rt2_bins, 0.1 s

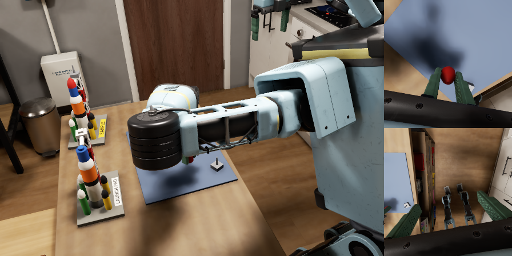R 432 2 343, 0 0 -100, 0 -100 0, 110. L 325 393 77, 0 0 -100, 38 -92 0, 27. Base. Camera -395 772 768, 71 -39 -58, -52 -85 -6

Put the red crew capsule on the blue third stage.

0 128 128 128 128 128 128 0 130 141 139 128 128 129 253 128 128 128
